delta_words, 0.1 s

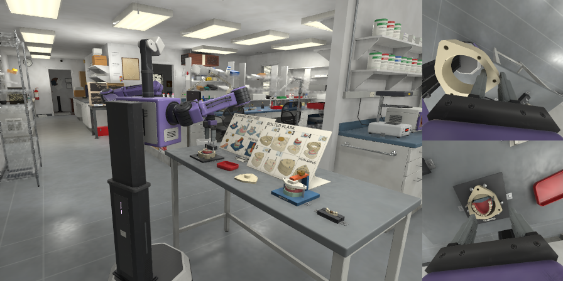R -4 331 1553, 0 100 0, 50 0 -87, 71. L -392 219 1796, 1 100 0, 63 0 78, 28. Base. Camera 471, 0 22 98, 100 -1 0

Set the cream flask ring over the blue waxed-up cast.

R right 2 near 2 tipaway 0 L right 2 up 1 near 1 tipaway 0 close 28 B500500445
